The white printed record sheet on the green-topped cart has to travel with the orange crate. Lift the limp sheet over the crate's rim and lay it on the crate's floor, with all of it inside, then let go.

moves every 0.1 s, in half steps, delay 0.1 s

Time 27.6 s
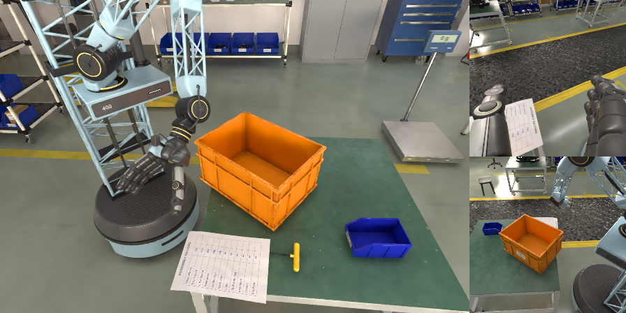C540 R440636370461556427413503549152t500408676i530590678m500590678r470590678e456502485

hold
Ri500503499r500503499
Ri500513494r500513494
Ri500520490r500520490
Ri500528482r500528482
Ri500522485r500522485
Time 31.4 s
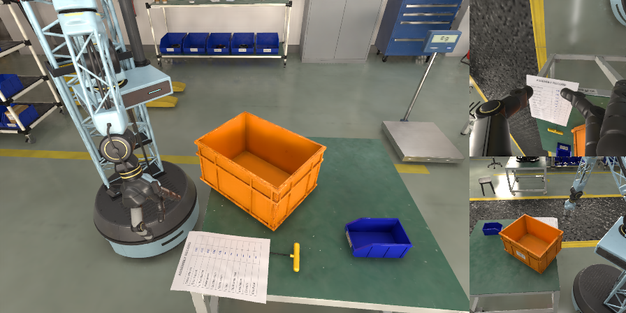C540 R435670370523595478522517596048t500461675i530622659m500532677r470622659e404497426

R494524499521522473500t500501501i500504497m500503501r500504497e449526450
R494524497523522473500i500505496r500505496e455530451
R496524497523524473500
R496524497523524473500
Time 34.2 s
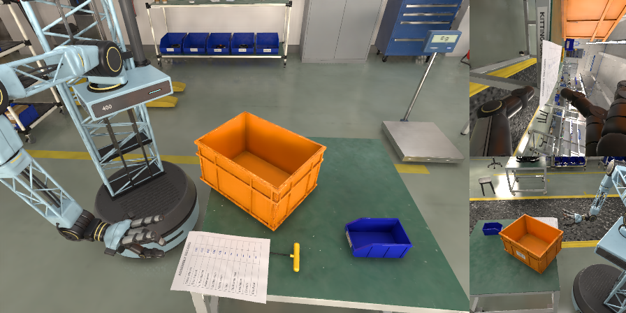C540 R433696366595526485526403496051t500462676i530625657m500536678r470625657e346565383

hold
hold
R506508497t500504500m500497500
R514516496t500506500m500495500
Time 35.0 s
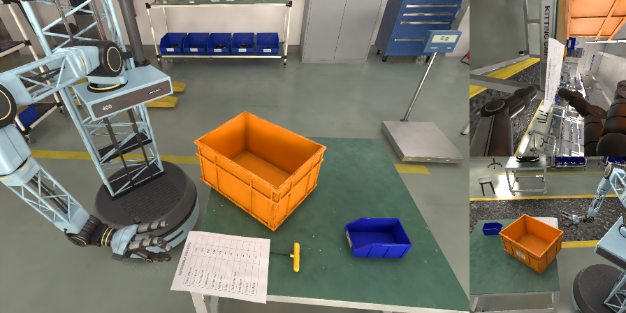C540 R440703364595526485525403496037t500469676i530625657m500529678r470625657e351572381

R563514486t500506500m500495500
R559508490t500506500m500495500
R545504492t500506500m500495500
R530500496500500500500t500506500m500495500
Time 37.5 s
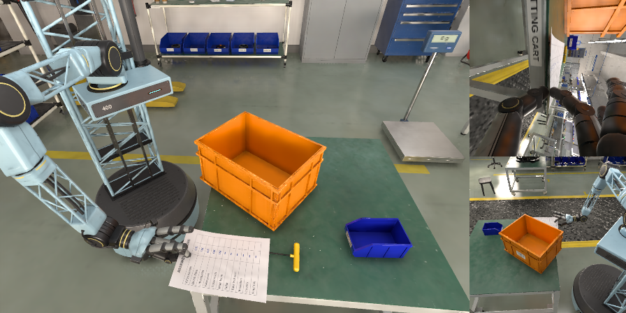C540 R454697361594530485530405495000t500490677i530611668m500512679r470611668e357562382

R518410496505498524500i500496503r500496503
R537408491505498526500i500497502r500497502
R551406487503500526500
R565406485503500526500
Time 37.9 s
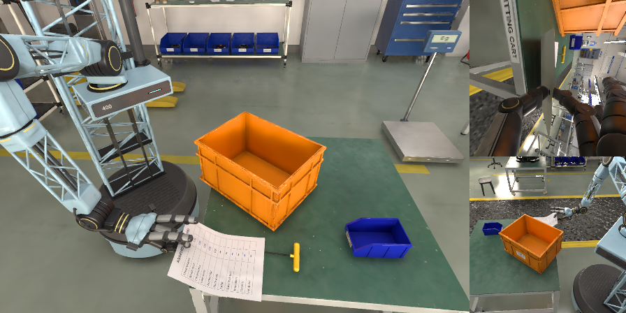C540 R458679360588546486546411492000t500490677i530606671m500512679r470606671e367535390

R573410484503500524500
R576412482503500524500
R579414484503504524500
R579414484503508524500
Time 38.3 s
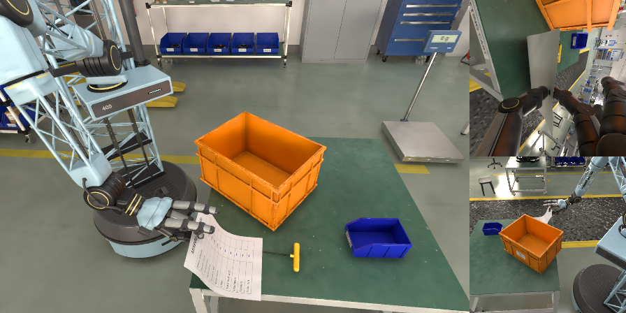C540 R472662357579560487560420490000t500490677i530605671m500512679r470605671e380515403

R575422488505510520500
R569428489504508518500
R563438488502508518500
R555444491502508516500
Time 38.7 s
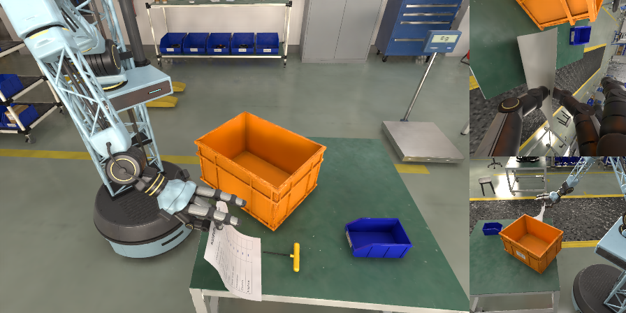C540 R486647354569571485569430484000t500490677i530605671m500512679r470605671e391503414

R552450495504506514500
R547454492504506514500
R548454494504506514500
R548454496502506512500
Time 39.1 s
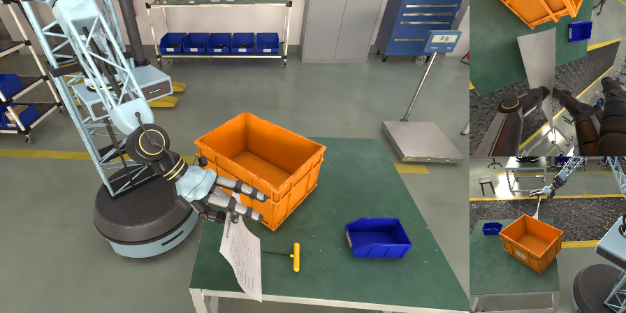C540 R497637353561578484575437479000t500490677i530605671m500512679r470605671e407497426

R546454496502506512500
R548454496504508512500
R550452497504508514500
R552450497504508514500
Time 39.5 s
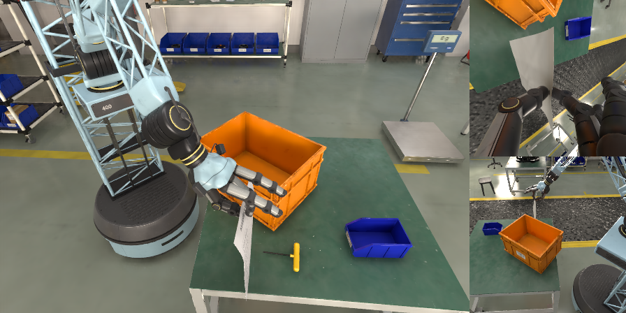C540 R506627352554583483579444474000t500490677i530605671m500512679r470605671e421496438

R554446499504506516500e566506554
R563438500504508518500e567514552
R569432501505510520500
R577424504507510519500
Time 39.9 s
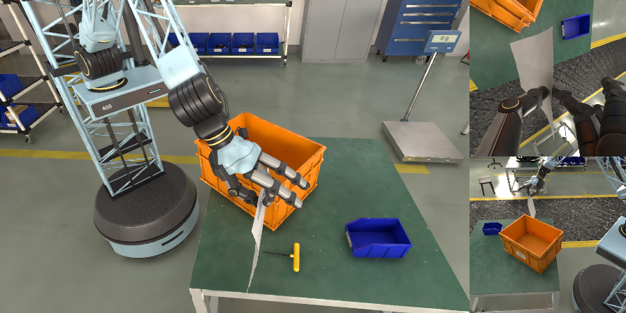C540 R517616352544589484583453469000t500490677i530605671m500512679r470605671e435498449

R580420510509510519500
R577418514506510515500e570540539
R573418521503510510500e571542549
R571416533501510504500e562532554
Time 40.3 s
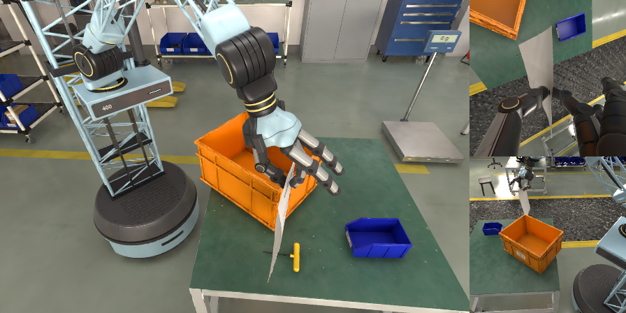C540 R532599354532594486585465461000t500490677i530605671m500512679r470605671e449506457

R568418541500510500500e550524556
R556420555500510500500e530506557
R545426567500510500500e523496564
R529434579500510500500e512482577
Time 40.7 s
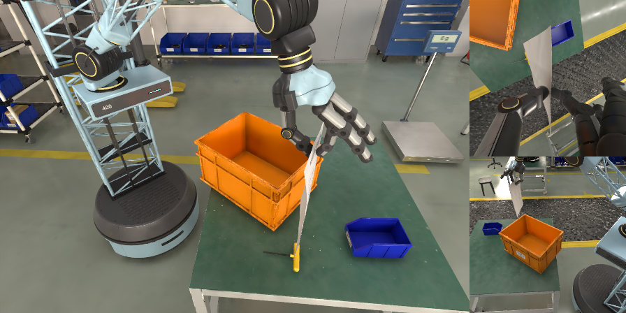C540 R545583364529594484583466455000t500490677i530605671m500512679r470605671e456508469

R516444587500510500500e501472583
R500456595500510500500
R489462602500510500500
R480472608500510500500
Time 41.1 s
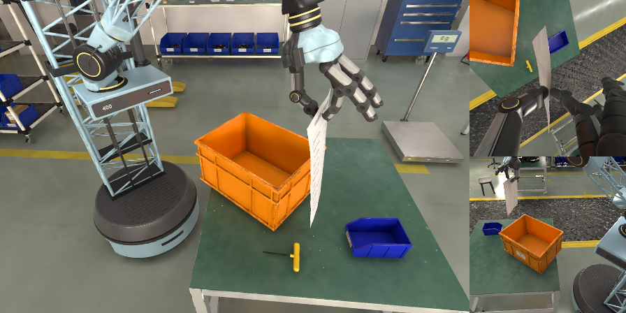C540 R547572381529594481579466449000t500490677i530605671m500512679r470605671e454500487

R474478610500510502500
R468486609500510502500e455452589
R466492607500510502500
R464496608500510502500
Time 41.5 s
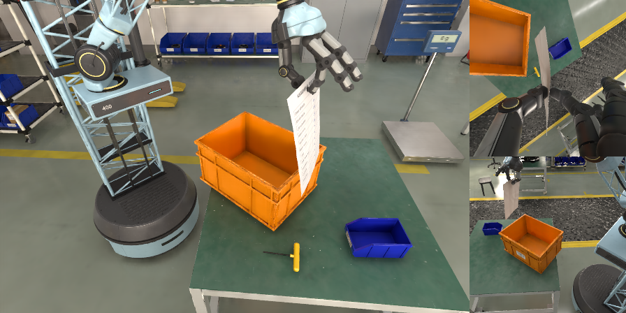C540 R542568404528594479575465443000t500490677i530605671m500512679r470605671e445490506

R466500605500510502500
R472500594502508502500
R474502580502506502500e472490566
R480502565500506502500e489506572
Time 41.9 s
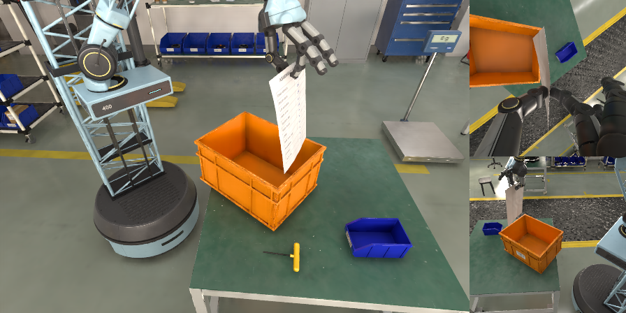C540 R535568424527594478571465438000t500490677i530605671m500512679r470605671e436484522

R485504554500506502500e501514564
R491502538e504514546
R494500515
hold
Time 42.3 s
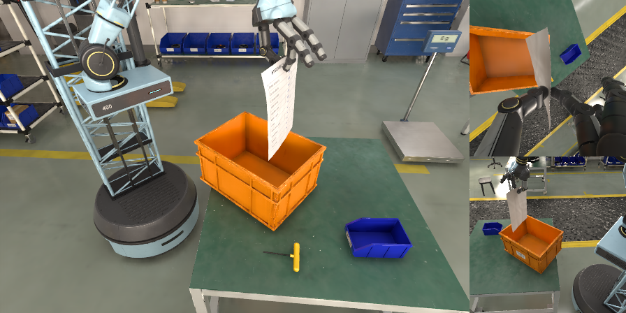C540 R533568433526594477569465436000t500490677i530605671m500512679r470605671e435486532

R500502500500500502500
hold
R500500500
hold
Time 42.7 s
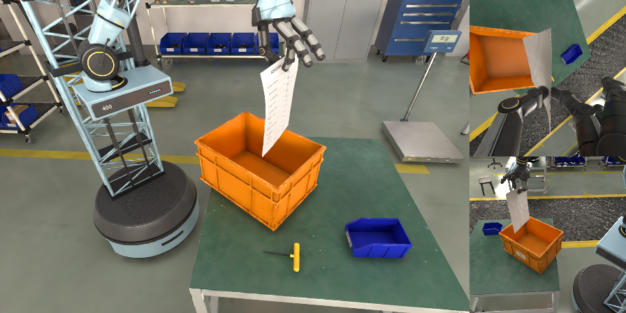C540 R533568433525594477569466436000t500490677i530605671m500512679r470605671e436487532

hold
hold
hold
hold
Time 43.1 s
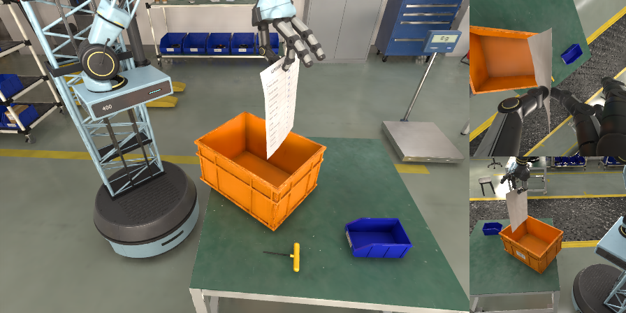C540 R533568434525594477569466436000t500490677i530605671m500512679r470605671e436487532

hold
hold
hold
hold
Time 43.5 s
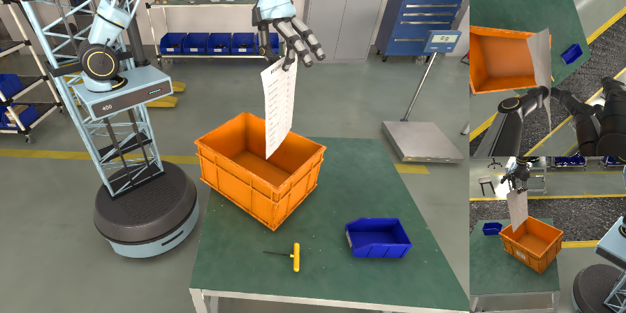C540 R533568434525594477569466436000t500490677i530605671m500512679r470605671e436487532

hold
hold
hold
hold
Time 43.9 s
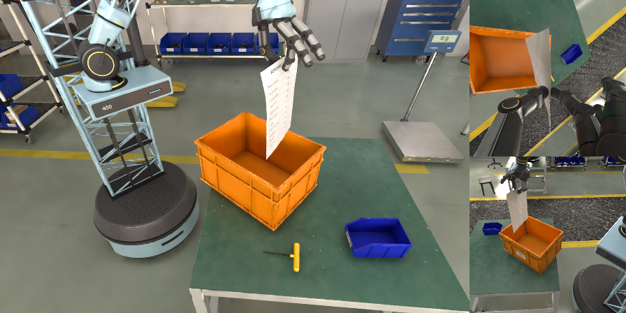C540 R533568434525594477569466436000t500490677i530605671m500512679r470605671e436487532

hold
hold
hold
hold
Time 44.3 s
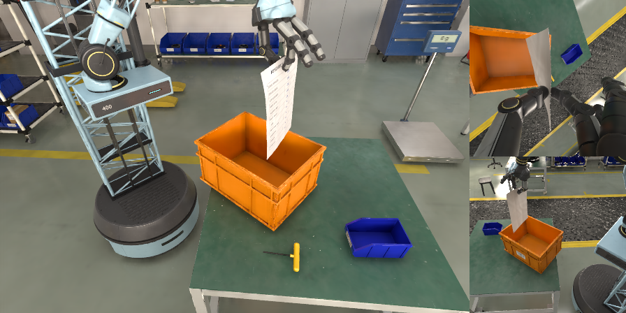C540 R533568434525594477569466436000t500490677i530605671m500512679r470605671e436487532

hold
hold
R502512498e517514508
R501530496502500502500e537530517
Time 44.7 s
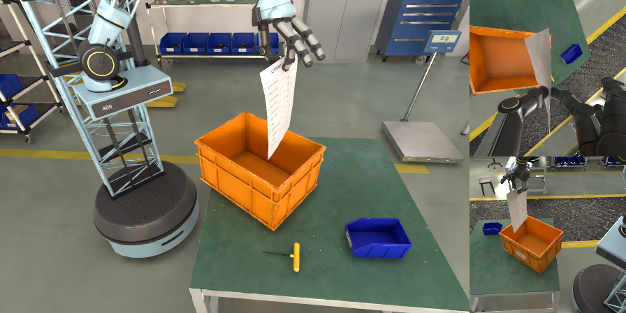C540 R533569433525594477569466436000t500490677i530605671m500512679r470605671e437487532

R505556493505502505500e560554524
R507578489505504507500e564558512
R508596487507508507500
R508606487509510507500
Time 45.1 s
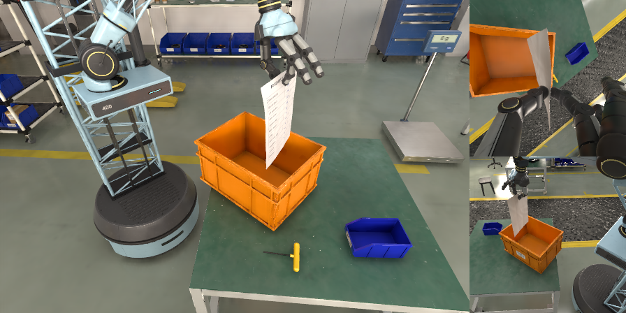C540 R534583432520596480569471433000t500490677i530605671m500512679r470605671e449498535

R507612489509510507500
R505614491507510509500e554552481
R503614494507510509500e550550479
R501612496509508507500
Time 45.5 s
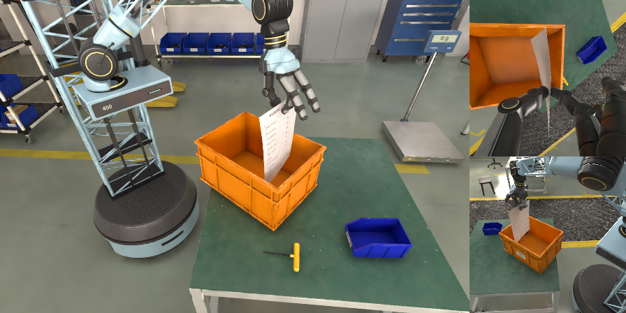C540 R535606430513598484565480427000t500490677i530605671m500512679r470605671e460509531

R498610502509504505500
R491602507509500505500
R473582524507500505500
R455562540504500503500
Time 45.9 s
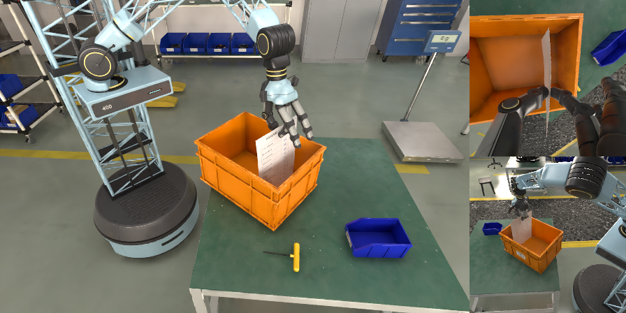C540 R533627432508599490565487425000t500490677i530605671m500512679r470605671e467517528

R441540558502500502500e475478538
R434528563502500502500
R434524563
R435530561502502502500
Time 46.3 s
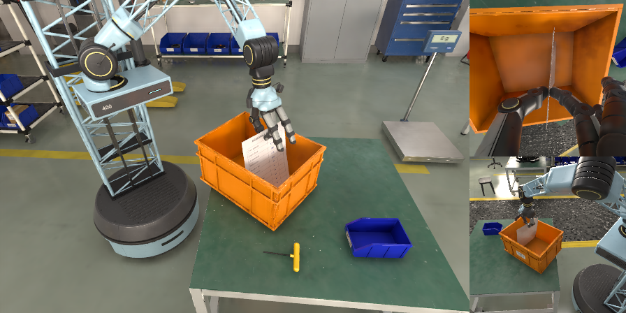C540 R520635444507599491565489424000t500490677i530605671m500512679r470605671e461512537

R437536561503502504500
R437544557
R443550554503500504500e485492522
R448560549504500503500
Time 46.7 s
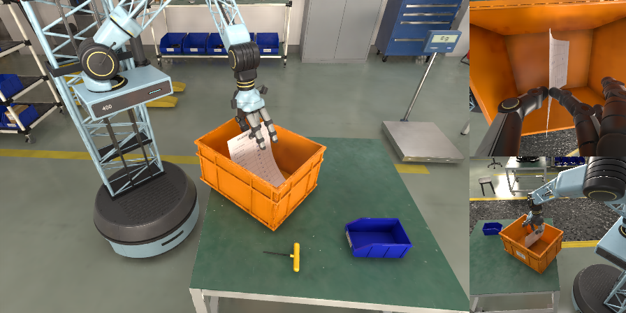C540 R508643456506600492564490424000t500490677i530605671m500512679r470605671e456510544

R459572540504500503500
R467582529503500504500
R482588517
R491592507502500502500
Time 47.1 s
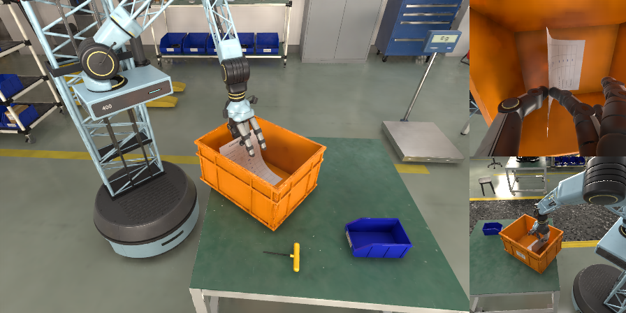C540 R501659462504600494564493424000t500490677i530605671m500512679r470605671e460515544

R496594503
R498594502
R500586500502502500500
R500576500
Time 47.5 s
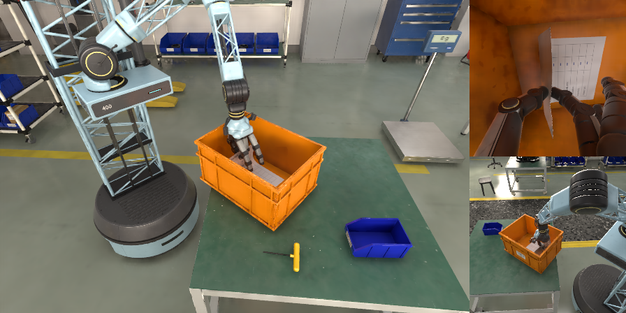C540 R501678462503600495564495423000t500490677i530605671m500512679r470605671e469526540

R500558500
R500540500
R500520500
R500508500
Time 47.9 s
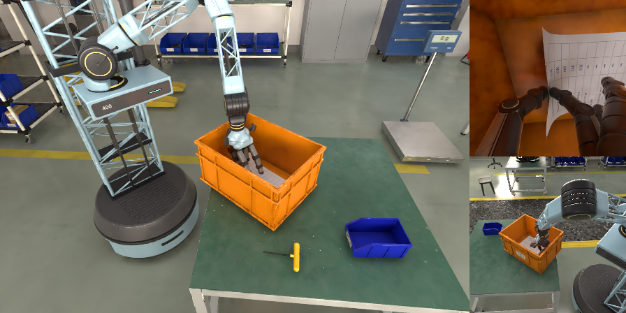C540 R501688462503600496564495423000t500490677i530605671m500512679r470605671e473532538

hold
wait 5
Rt500506497i500501499m500491496r500501499
Rt500493499i500508495m500503498r500508495
Rt500478499i500516489m500517499r500516489
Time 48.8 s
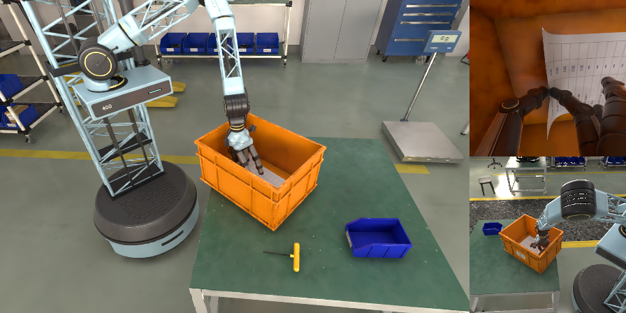C540 R501688463503600496564495423000t500490677i530606671m500512679r470606671e473532537

Rt500473499i500517488m500523499r500517488
Ri500512490r500512490
Rt500487499
Ri500503497r500503497
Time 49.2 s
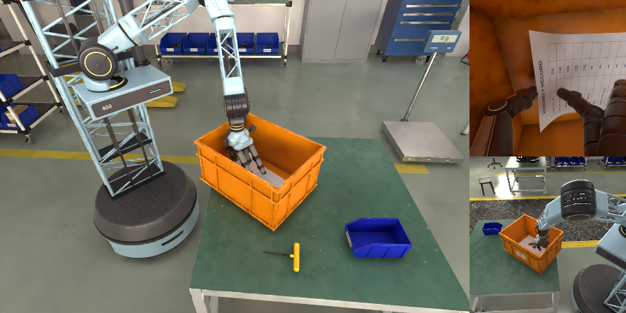C540 R501688463503600496564495423044t500466676i530622660m500533678r470622660e473532537

Ri500503497r500503497
Rm500501500
hold
Ri500503497r500503497
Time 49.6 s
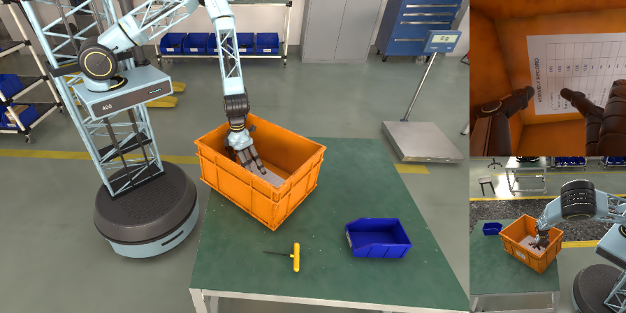C540 R501688463503600496564495423050t500462676i530620661m500536678r470620661e473532537

hold
R500494500
R500482500i500503497r500503497
R498462500
R498436498i500503497r500503497
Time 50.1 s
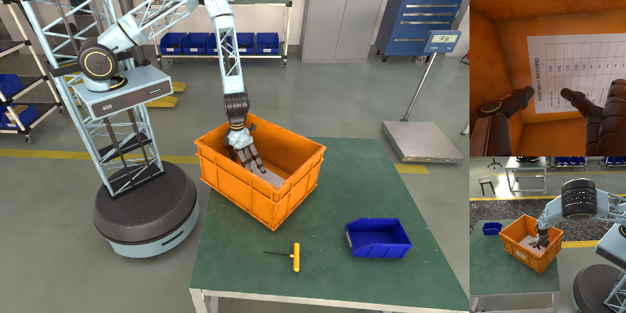C540 R501684463503600496564495423050t500462676i530619662m500536678r470619662e472530538

R500414498i500503497r500503497
R500398500i500503497r500506494
R500392500i500503497
R502388498500498500500
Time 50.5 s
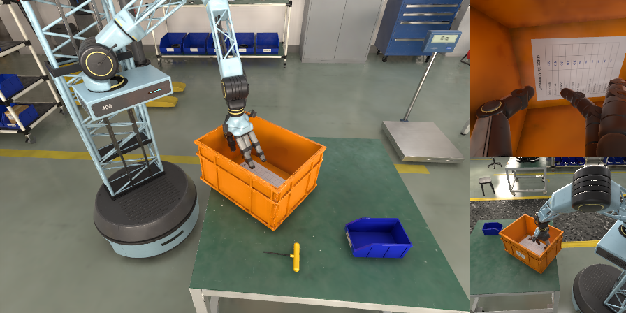C540 R501665462504600496563494423050t500462676i530616664m500536678r470618663e463517542

R504388497496496499500i500505496e440436522
R505388495491492493500
R505390495484488486500
R505390493480486483500i500505496
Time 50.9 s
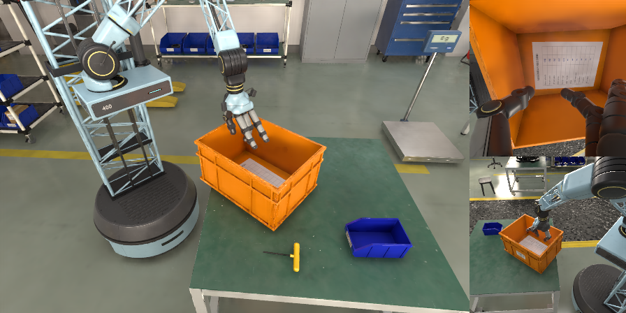C540 R502642461510599491567486427050t500462676i530620661m500536678r470619662e449503547

R505394495479486481500i500505496
R505402495482488484500e416442521
R505418493489492489500
R505442495493496495500
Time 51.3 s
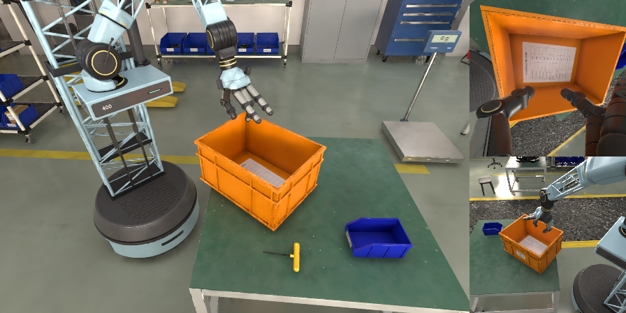C540 R503622460522596481570471435050t500462676i530623659m500536678r470619662e432491551

R504468497i500502498
hold
hold
R500500498
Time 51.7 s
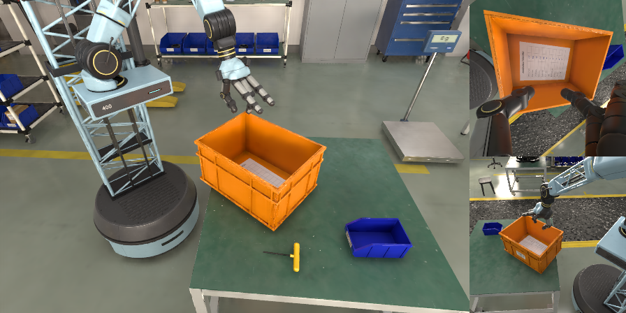C540 R504618460523595479570469436050t500462676i530623659m500536678r470619662e430490552

Ri500503497
hold
R500500500
hold
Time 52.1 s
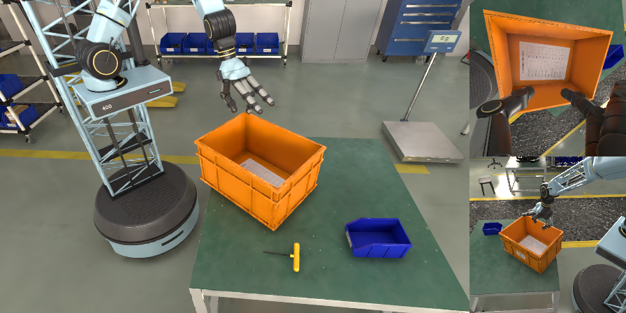C540 R504618460523595479570469436050t500462676i530622659m500536678r470619662e430490553

hold
hold
hold
hold
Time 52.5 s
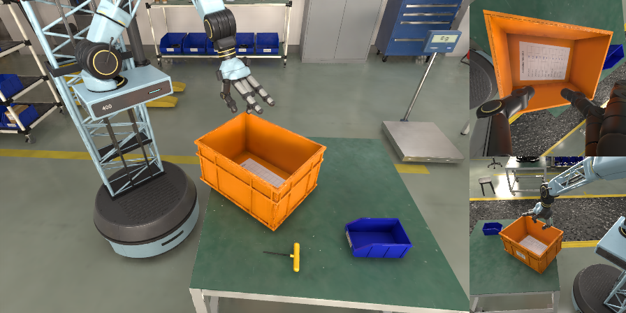C540 R504618460523595479570469436050t500462676i530622659m500536678r470619662e430490553

done
